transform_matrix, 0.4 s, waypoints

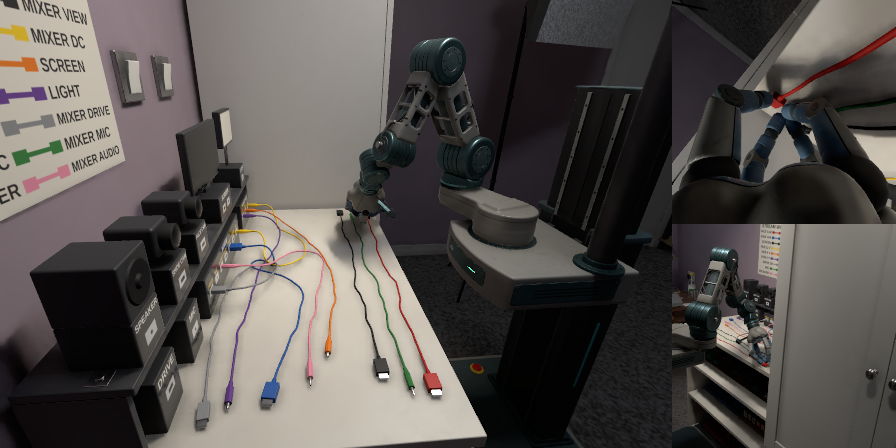R 361 -284 26, -2 -67 -74, 99 -10 6, 27, tips 0 -33 158, 9 0 156, 0 13 159, -9 0 157. Base. Camera 553 721 430, -10 -91 -40, -99 10 1
matrix: 0.112 0.993 -0.025 0.361 0.737 -0.100 -0.668 -0.284 -0.666 0.057 -0.743 0.026; gripper: 0.027; thumb: 0.000 -0.033 0.158; index: 0.009 0.000 0.156; middle: 0.000 0.013 0.159; ring: -0.009 0.000 0.157
base: 0.000 0.000 0.000

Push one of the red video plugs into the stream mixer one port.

matrix: 0.112 0.993 -0.024 0.360 0.738 -0.099 -0.667 -0.284 -0.665 0.057 -0.745 0.025; gripper: 0.009; thumb: 0.000 -0.027 0.158; index: 0.006 0.000 0.157; middle: 0.000 0.005 0.157; ring: -0.006 0.000 0.158
